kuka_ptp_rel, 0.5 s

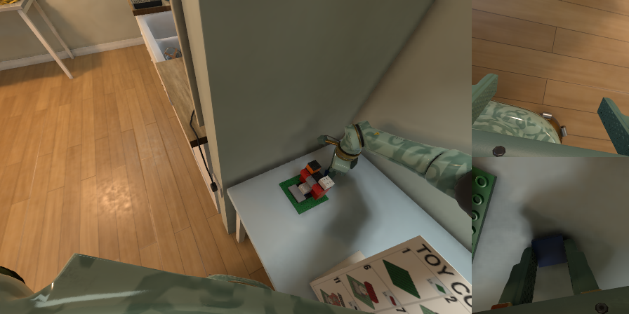R joints 73 30 -97 54 -117 75 -67, 562 -285 754, -1 0 -100, 95 -30 -1, 31. L joints -37 2 -1 74 -10 -52 -21, -59 315 513, -20 30 -93, 84 55 0, 110. Torso joints 335. Base. Camera 139 12 1362, 58 10 -81, 16 -99 0

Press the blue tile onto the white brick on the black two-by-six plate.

R: PTP_REL {A1 6.84, A2 7.71, A3 -1.04, A4 16.53, A5 -3.10, A6 6.75, A7 11.63}
R: GRIP(23.0)
L: PTP_REL {A1 0.00, A2 0.01, A3 -0.01, A4 -0.04, A5 -0.03, A6 0.06, A7 0.02}
